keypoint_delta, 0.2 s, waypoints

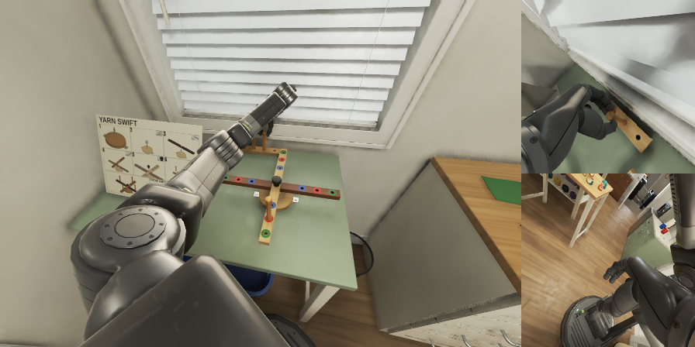R 363 339 -152, 0 100 0, -19 0 -98, 44, tips 15 17 125, 24 76 126, 6 76 125, -10 40 66, -21 39 60. L 2 447 709, 5 100 8, 85 0 -53, 18, tips 15 -29 124, 23 -64 125, 7 -61 125, -10 -40 66, -21 -39 60. Base. Head 45 43. Camera 1381, -2 70 71, 100 3 0

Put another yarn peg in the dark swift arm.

R500500500500500500500500500t500500500i500500500m500500500r500500500l501500499 L500500500493500504507500496t500496500i500505500m500505500r500500500l500500500 B500500500
